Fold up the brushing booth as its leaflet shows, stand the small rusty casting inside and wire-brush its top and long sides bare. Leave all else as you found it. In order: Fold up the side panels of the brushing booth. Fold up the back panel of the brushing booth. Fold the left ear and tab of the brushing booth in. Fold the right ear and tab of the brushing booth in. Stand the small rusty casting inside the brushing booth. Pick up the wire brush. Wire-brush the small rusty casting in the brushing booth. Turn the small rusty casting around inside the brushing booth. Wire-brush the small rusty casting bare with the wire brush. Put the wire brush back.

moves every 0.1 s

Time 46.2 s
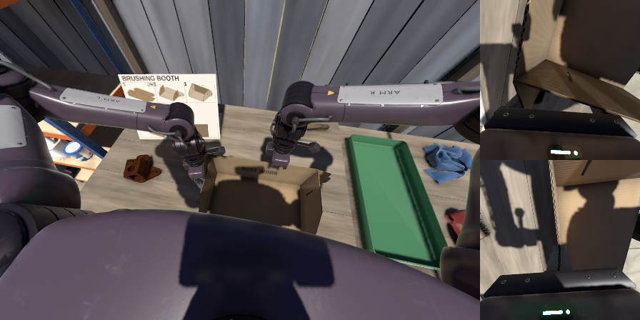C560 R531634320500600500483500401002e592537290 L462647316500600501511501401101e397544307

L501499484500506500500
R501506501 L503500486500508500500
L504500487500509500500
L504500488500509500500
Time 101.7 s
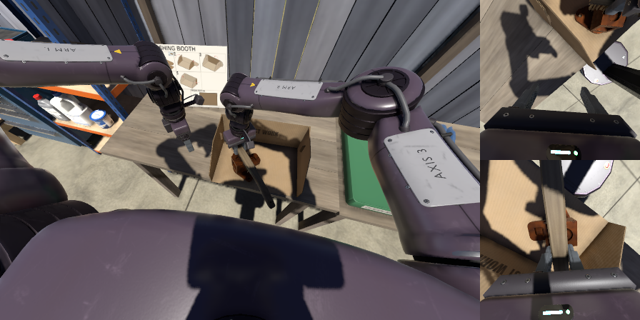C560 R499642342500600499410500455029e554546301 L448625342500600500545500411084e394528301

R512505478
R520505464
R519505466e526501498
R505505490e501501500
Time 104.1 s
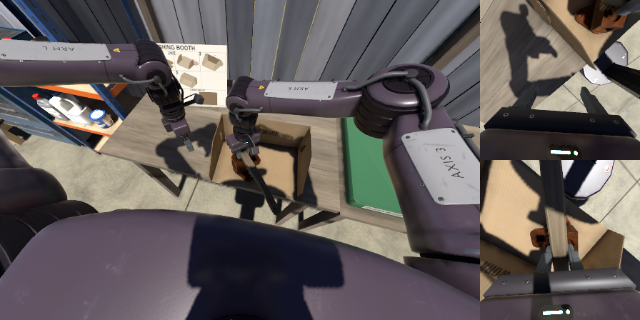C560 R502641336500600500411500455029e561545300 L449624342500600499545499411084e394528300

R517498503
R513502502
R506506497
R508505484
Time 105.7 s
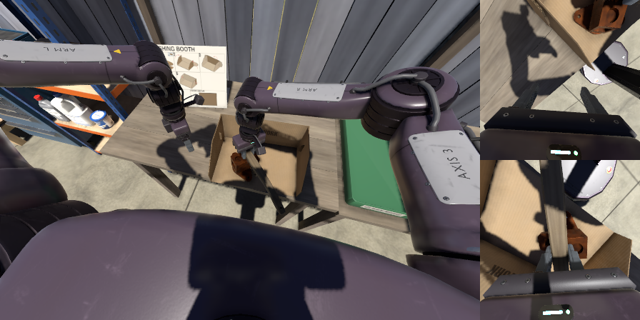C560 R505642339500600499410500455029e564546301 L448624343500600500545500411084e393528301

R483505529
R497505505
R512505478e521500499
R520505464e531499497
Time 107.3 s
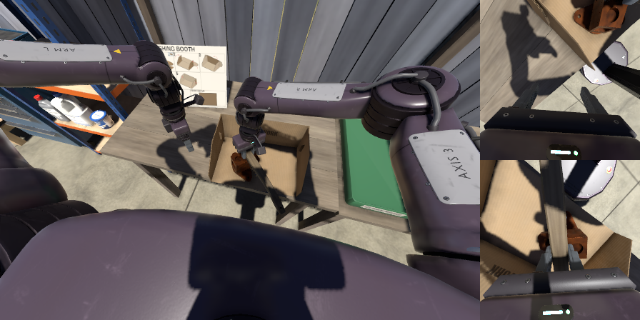C560 R506642339500600499410500455029e564545301 L448624343500600500545500411084e393528301

R483505529
R497505504
R511504481
R516500480
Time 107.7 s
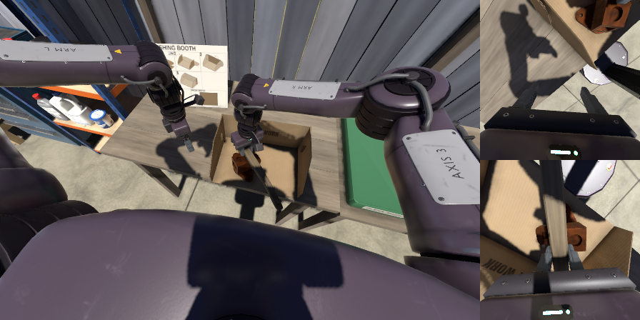C560 R506642338500600500411500455029e563546300 L449625342500600499545499411084e395528300

R515495492
R520494503
R525497507
R521508506
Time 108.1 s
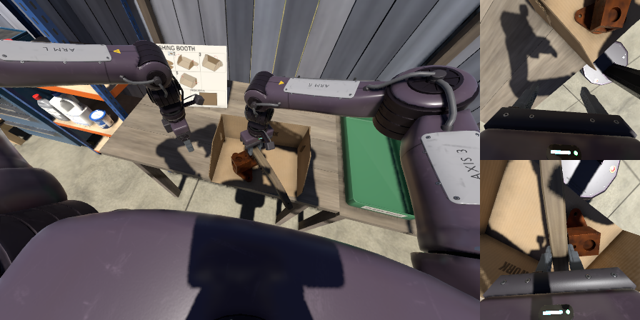C560 R515641340500600500410500455029e569545299 L448624342500600500545499411084e394528300

R514519503e502507501
R507529501
R502533500
R500527498
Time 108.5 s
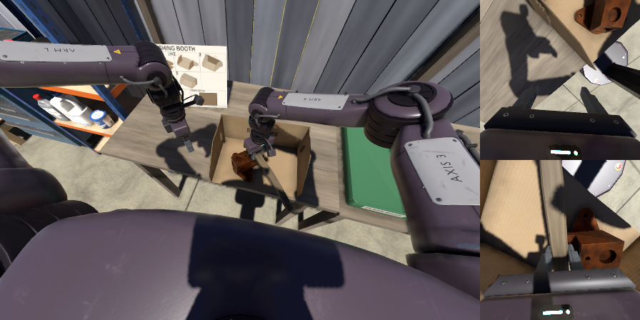C560 R517655341500600499411500455029e569551299 L448625342500600500545500411084e394528300

R500516495
R506507486
R510505479
R504505493
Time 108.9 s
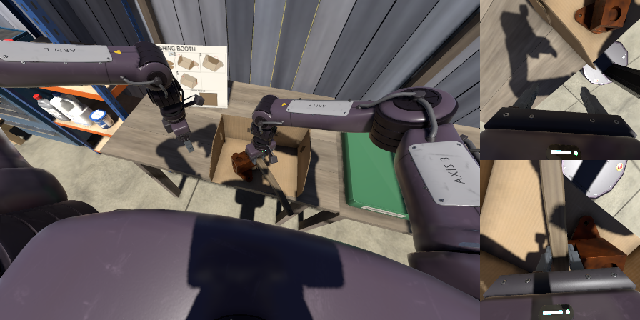C560 R519656337500600500410500455029e572553298 L449625342500600500545500411084e394528300

R494505512
R488505524
R488505523
R498505503
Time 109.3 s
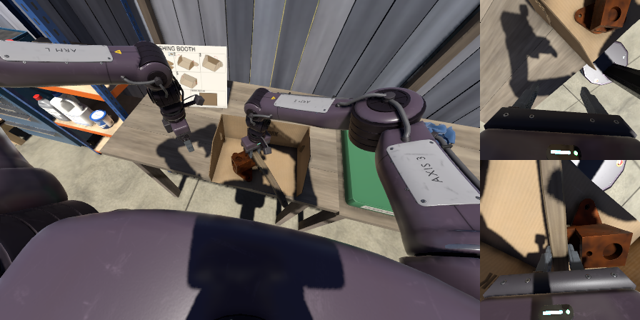C560 R515656346500600499411500455029e563554300 L448625342500600500545499411084e394528301

R509505482e515498498
R515505471
R516505472
R505505491
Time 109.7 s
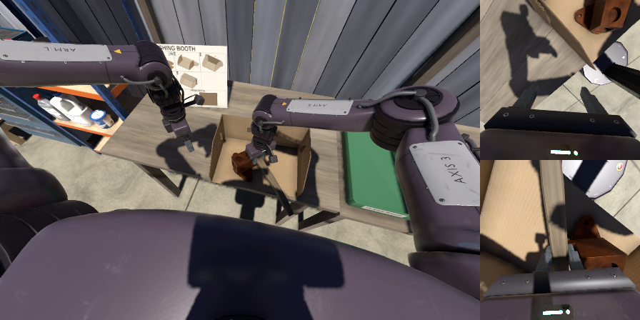C560 R519656337500600500411500455029e572552299 L449624342500600500545500411084e394528301

R493505512
R487505524
R488505523
R498505503
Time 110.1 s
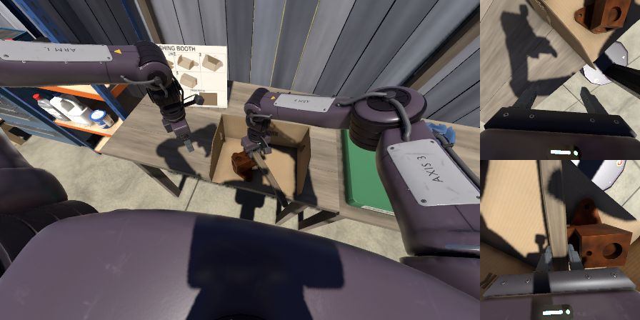C560 R515656346500600499411500455029e563554300 L449625342500600499545499411084e394528301

R509505482
R516505471
R516505472e522499495
R505505491e501501499
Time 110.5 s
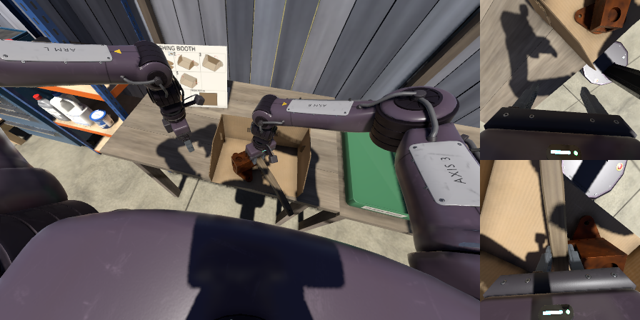C560 R519656337499600500411500455029e572553299 L449624342500600500545500411084e394528301

R493505512e480506503
R487505524e470505504
R487505523
R498505504
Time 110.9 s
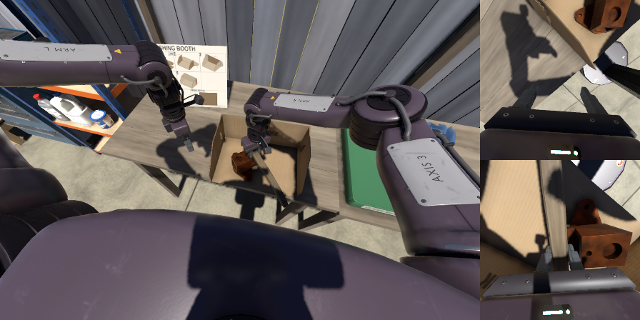C560 R515656346500600499411500455029e563553300 L448625342500600500545500411084e394528301

R509505484
R510505482
R506505489
hold
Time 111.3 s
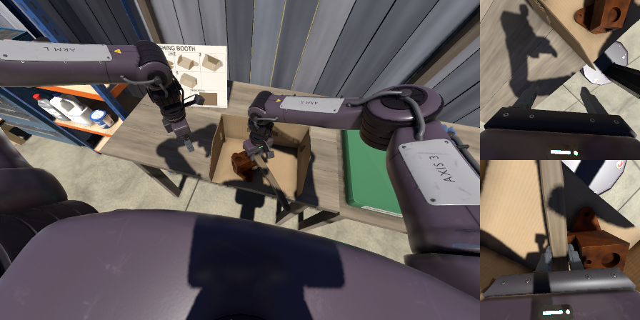C560 R516656342500600500411500455029e567553300 L449624342500600500545500411084e394528300

hold
R502501496
R503498496
R507497500
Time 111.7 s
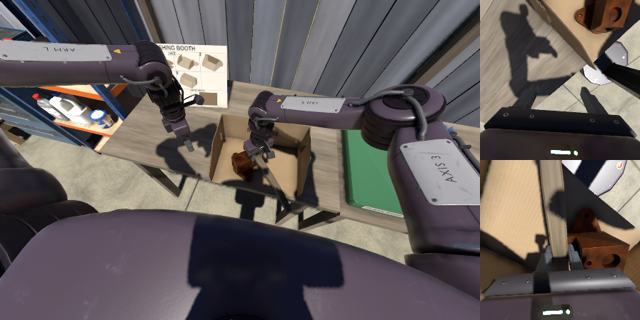C560 R517656341500600499411500455029e568552299 L449625342500600499545499411084e394528300

R510498502
R508502501
R504505498
R506504489
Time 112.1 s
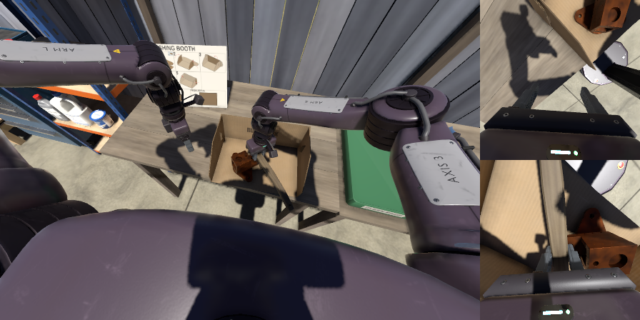C560 R520656342500600500410500455029e570553299 L448624342500600500545500411084e394528300

R509505483
R504505494
R496505510499500500500
R490504520
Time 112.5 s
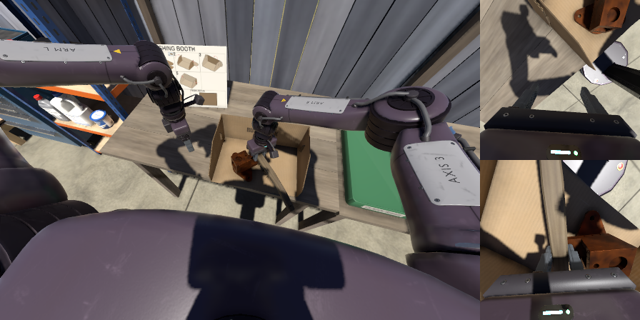C560 R520656342500600499410499455029e570553299 L448624342500600500545500411084e393528301

R489504519
R498504503
R508504485
R513505475
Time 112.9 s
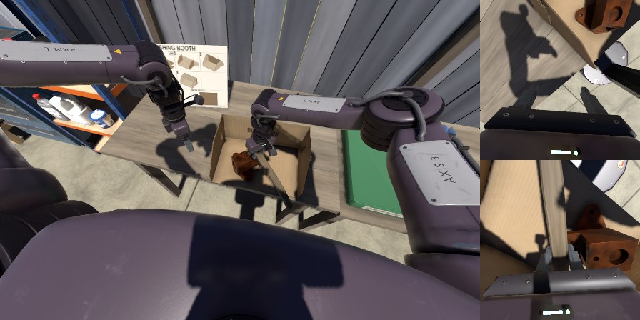C560 R519656344500600499410500455029e569553299 L449625342500600499545499411084e395528300

R513505476e517498496
R505505492
R495505510
R489504521
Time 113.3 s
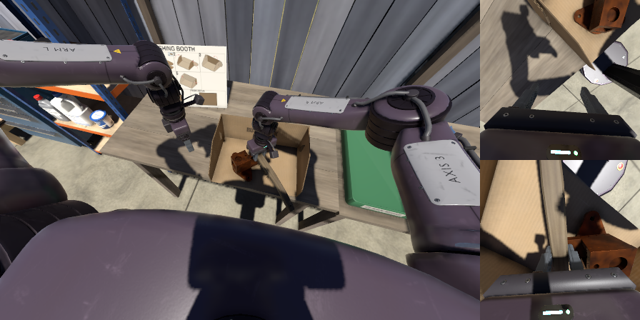C560 R519656343500600499410499455029e570553300 L448624342500600500545500411084e393528301

R489504520
R498504503
R508504484
R513505474
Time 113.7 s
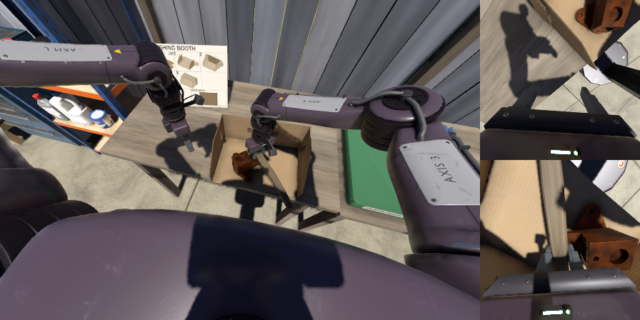C560 R520656342500600500410500455029e569553299 L449625342500600499545499411084e394528300

R513505476
R504505492
R494505510
R488504521
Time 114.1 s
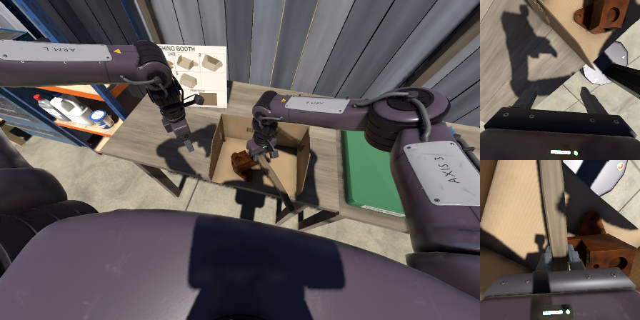C560 R519656343500600499410499455029e570553300 L448624342500600500545500411084e393528301

R489504520
R498504503
R508504485
R513500477e520495496
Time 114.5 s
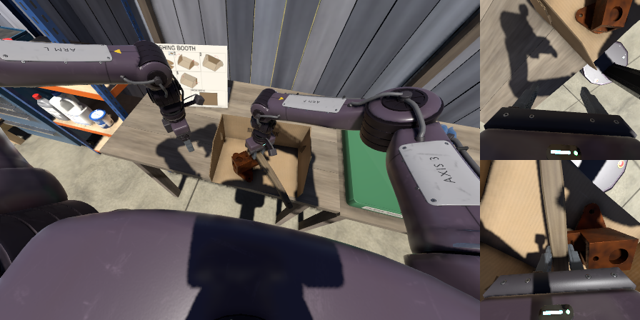C560 R520656342500600499410500456029e569554299 L449625342500600499545499411084e394528300

R514496475
R516494468
R517495461
R507498459
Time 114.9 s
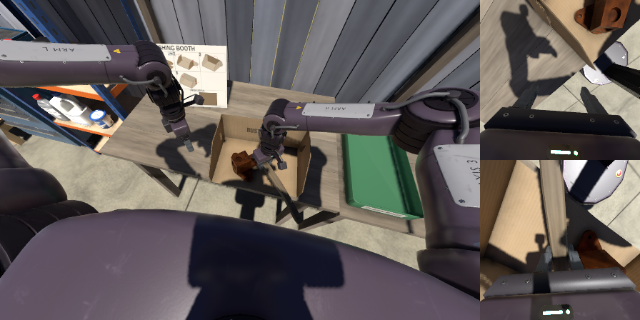C560 R525654330499600500410499455029e581551295 L448624342500600499545499411084e393528300

R493500462
R476502468e489504504
R465504476e475505509
R472508486
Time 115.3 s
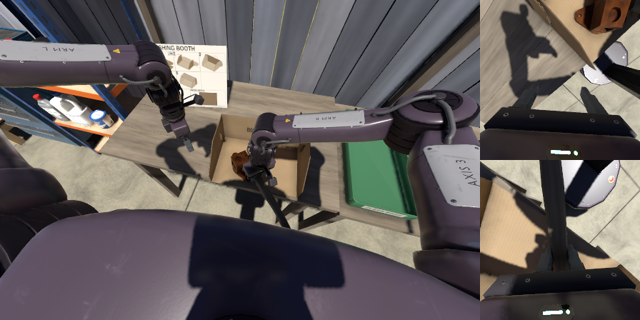C560 R515655317500600500410500456029e578553296 L448624342500600500545500411084e393528300

R485511494
R495512499
R501511501
R507506504
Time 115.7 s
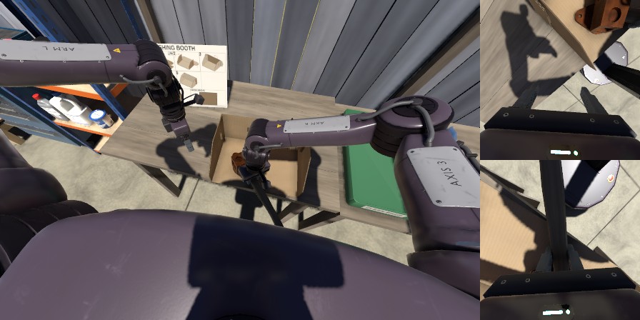C560 R512660316499600500411499455029e574556297 L449624342500600500545500411084e394528300

R510502505
R503502500
R494502495
R487502491
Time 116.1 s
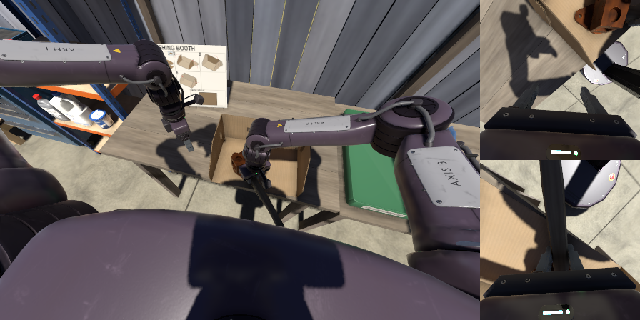C560 R511661317500600500410500456029e574556297 L448624342500600499545500411084e393528300

R487502491
R497502496
R509502502
R516502505
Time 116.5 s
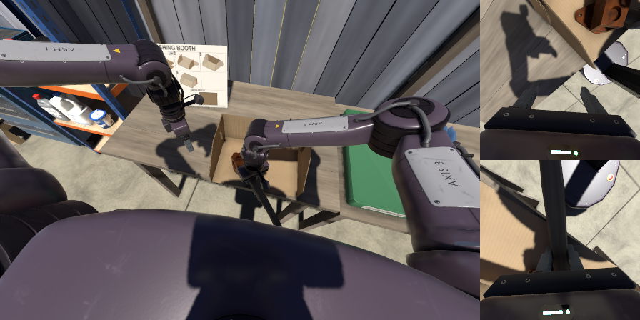C560 R511660317499600500411499455029e574557298 L449624342500600500545500411084e394528300

R516502505
R507502501
R494502494
R486502490
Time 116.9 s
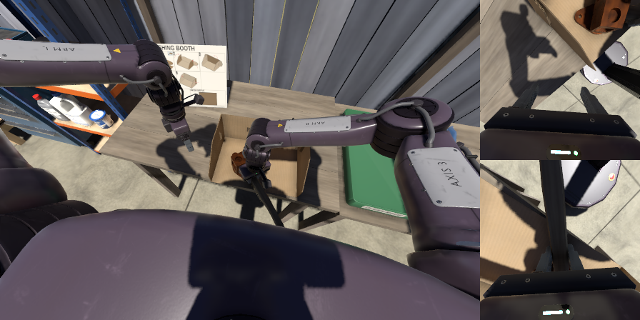C560 R511660316500600500410500456029e574557297 L448624342500600499545500411084e393528300

R486502491e487502503
R497502496e495499501
R509502502
R517502505
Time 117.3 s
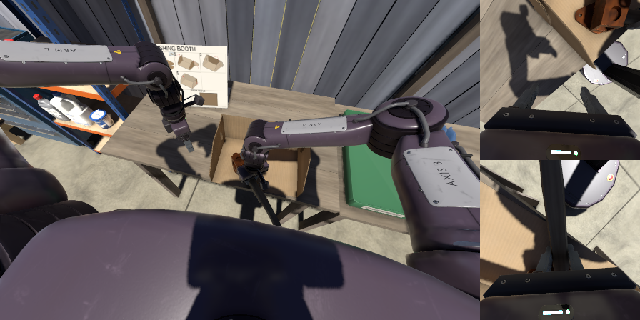C560 R511661317499600500411499455029e574557298 L449625342500600500545499411084e394528300

R516502505
R505502500
R494502495
R486502491
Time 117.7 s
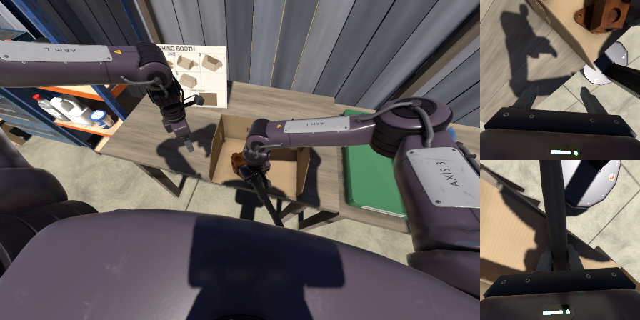C560 R512661317500600500410500456029e574557297 L448625342500600499545500411084e393528300

R487502491
R497502496
R508502501
R510502502
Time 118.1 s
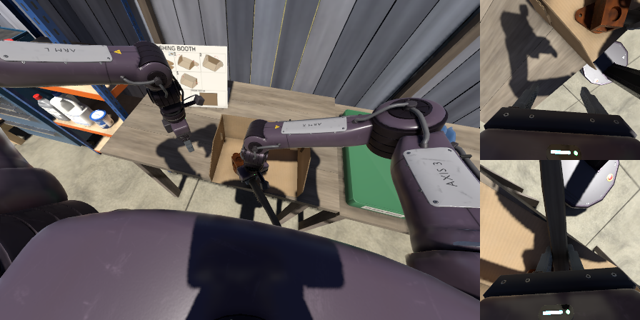C560 R510661316499600500411499455029e574558298 L449625342500600500545500411084e394528300

hold
hold
R503502499
R503501499
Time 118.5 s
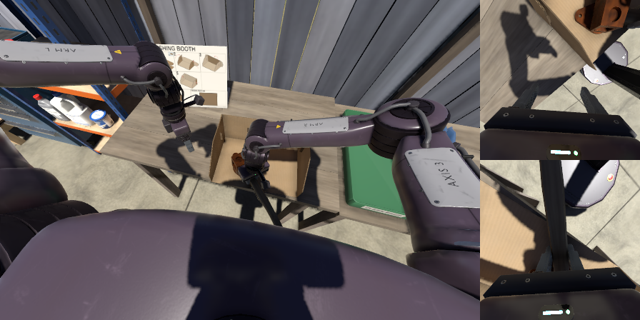C560 R511661316499600500411499455029e574557297 L449625342500600500545499411084e394528300

R503494498
R503485497
R500472494500498500500e505483500
R497461491500495502500e506477500
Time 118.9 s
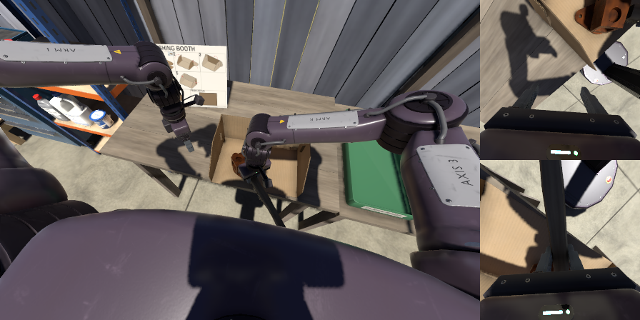C560 R511652314499600500412499453029e576554297 L448625342500600499545499411084e394528300

R495453488499486504500e512472497
R493448487499476507500
R492446486500470509500
R492445486500467511500
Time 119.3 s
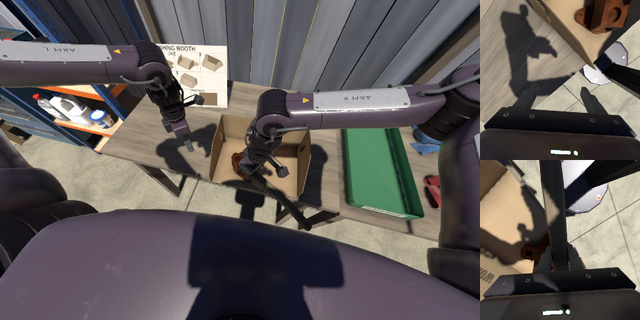C560 R508632310490599498431492428029e583541294 L449625342500600500545499411084e394528300

R492444485499465511500
R492445485500465511500e515474487
R492452487503466512500e515477486
R493462490506468513500
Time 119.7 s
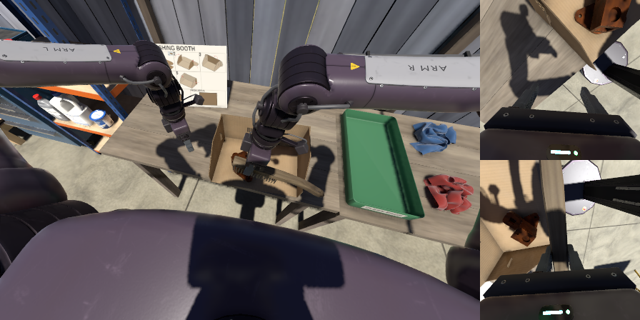C560 R504607304473596491486487402029e591530288 L448624342500600499545499411084e394528300

R495477494511471515500
R497490498515473517500
R498496500517474518500
R498497500519475518500
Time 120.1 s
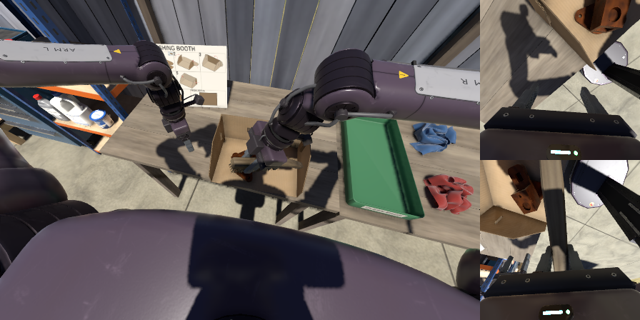C560 R502603304455589496524508403029e603532280 L448625342500600499545499411084e394528300

R497497499519476519500e528517476
R497497499518475519500
R498496499519475518500
R498497498519476518500
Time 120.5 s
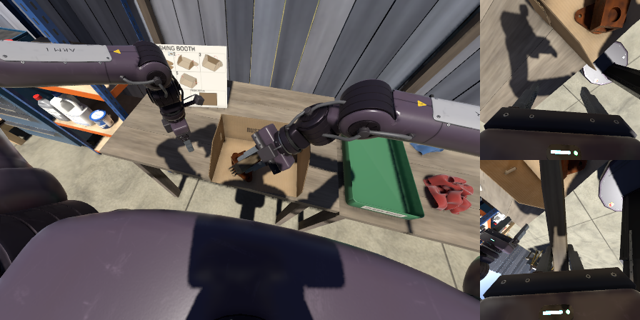C560 R500601304429571498552549430029e614541270 L448625342500600500545499411084e393528300

R499499498520477518500
R501502499522479516500
R504511501526485513500
R507519504531492510500e512514481
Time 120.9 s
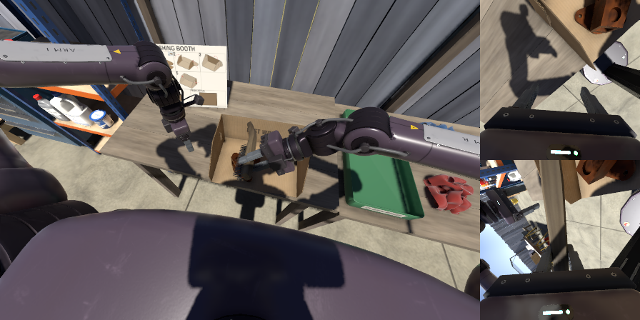C560 R501605304416554499552580470029e619548262 L448625342500600499545499411084e393528300

R509524505534497508500e511516477
R511527506536500508500e510522475
R511528506536501508500e507524478
R511527507536501508500e504525483 L503499499500500500490
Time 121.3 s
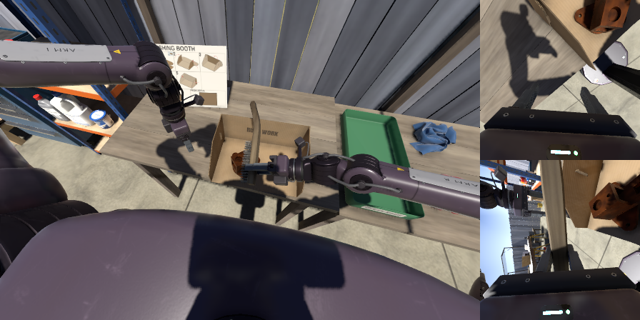C560 R505615307411540522543589512029e624557252 L448625342500600500545500411084e393528300

R511527507536501507500e499525491 L513499501
R511527506536502507500e494529498 L525500503
R511525506536502507500e491531503 L538499505
R510524505534503505500e488532506 L547499506
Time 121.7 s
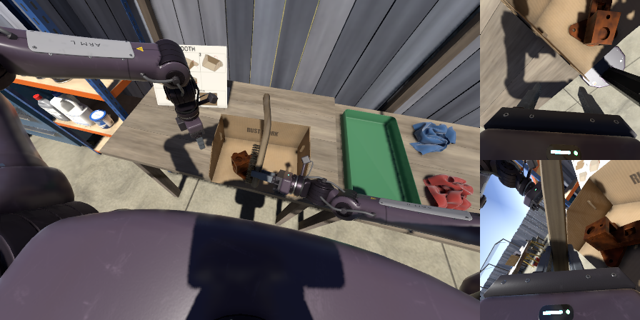C560 R510629311409510540535570562029e622569249 L462625344500600499545499411074e401527306

R506520504530509498500e488528505 L551500506
R501515504526516492500 L550500505
R498510506522521486500 L547501505
R496507506519525483500 L543505504
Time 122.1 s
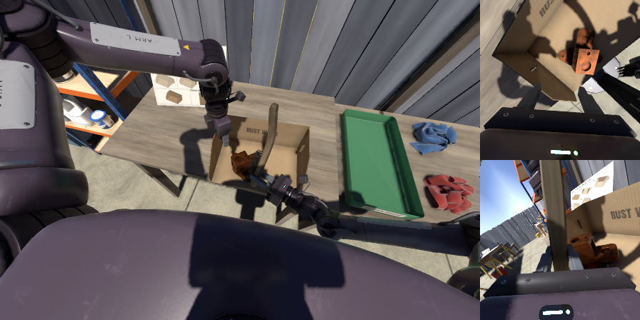C560 R511636314423504564561536571029e617581250 L483625347500600499545499411074e419527316

R495506506517527483500 L532515503
R496506506516526484500 L520525502e524512509
R496506507514522486500 L511530502
R495506507510516490500 L507531501
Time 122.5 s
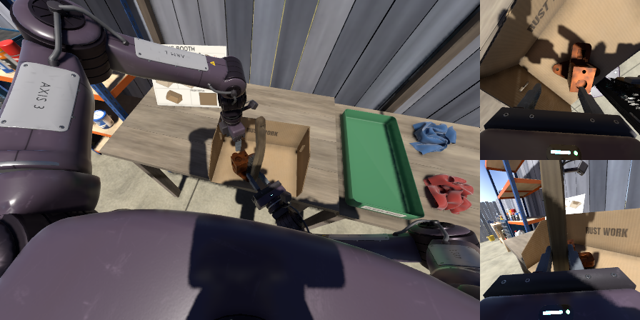C560 R509639317451501587587505549029e606597250 L492637348500600499545499411074e431532320

R494507508505509495500 L503528500
R494509509502503498500 L500522499501500500500
R495509509 L500516499
R495508508 L500512498
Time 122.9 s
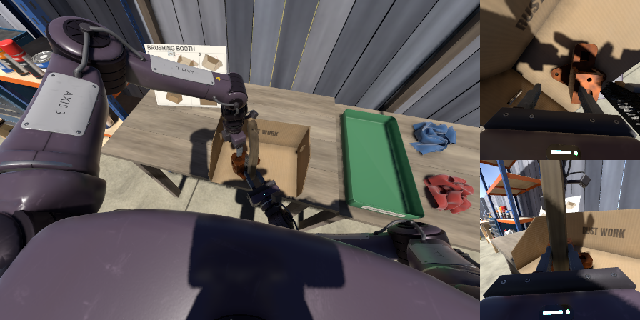C560 R507643321455500590590500545029e599603250 L493646348500600500545500411074e434538322

R495507507 L500508499
R497506506 L499508499
R498503503 L499509499
R500501501
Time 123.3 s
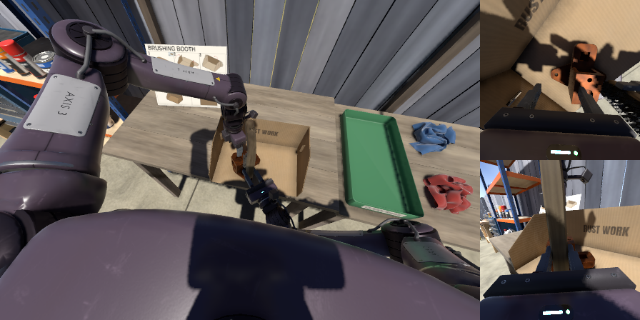C560 R506646323455500589589500545029e597604252 L493646349501600499545498411074e435539323

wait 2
R500499500
hold
R500499501
R500499502
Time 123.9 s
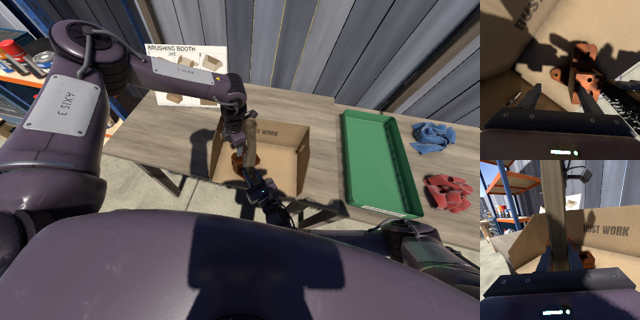C560 R506646324455500589589500545029e597604252 L493646349501600498545498411074e435540323

hold
hold
hold
R509499506
R525499517
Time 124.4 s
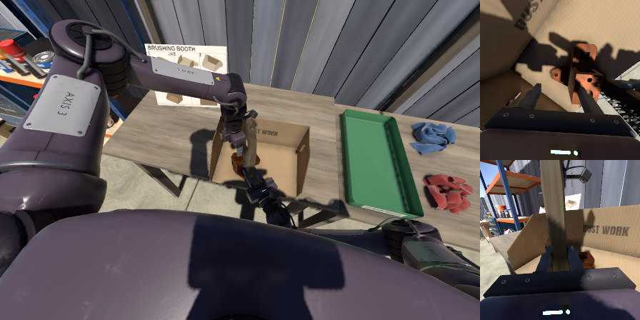C560 R508646325455500590590500545029e598603253 L494646349501600498545498411074e435540323

R517500515
R485500500
R461499488
R453499483
